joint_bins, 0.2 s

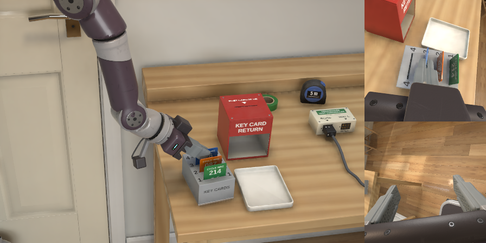R joints -4 2 44 129 -50 -40 -137, 362 -52 285, 44 53 -72, 34 -84 -41, 94. L joints 62 64 28 76 44 -40 -10, 221 703 95, -11 75 -65, 99 14 1, 1. Torso joints 825. Camera 1311 447 959, -81 15 -57, 17 98 2

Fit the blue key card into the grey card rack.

128 128 128 128 128 128 128 255 128 130 128 126 128 128 128 1 128
